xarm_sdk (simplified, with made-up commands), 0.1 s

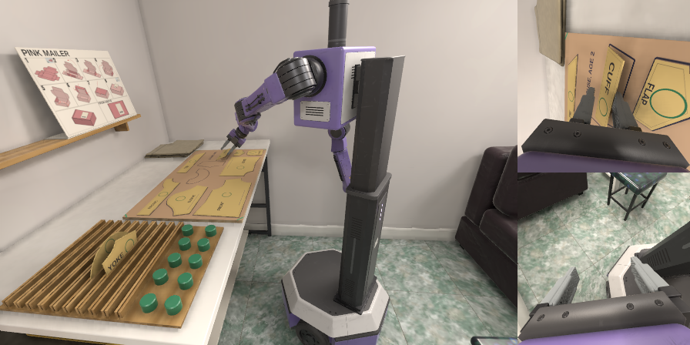R -78 -293 466, -65 14 -75, -1 98 19, 94. L 659 17 842, 61 35 -71, -61 -35 -71, 34. Base. Camera -329 927 1286, 58 -70 -41, -79 -62 -7
right.set_servo_cartesian([-78.5, -293.1, 465.8, 165.5, -39.3, -169.9])
right.set_gripper_position(850)
left.set_servo_cartesian([659.0, 16.8, 842.0, -134.9, 0.0, -60.0])
left.set_gripper_position(305)
base.move(0.0, 0.0, 0.0)

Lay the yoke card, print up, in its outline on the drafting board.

right.set_servo_cartesian([-78.5, -292.9, 465.9, 165.5, -39.3, -169.9])
left.set_servo_cartesian([648.4, 10.9, 842.9, -134.9, 0.0, -59.9])
base.move(-0.1, 0.0, 0.0)
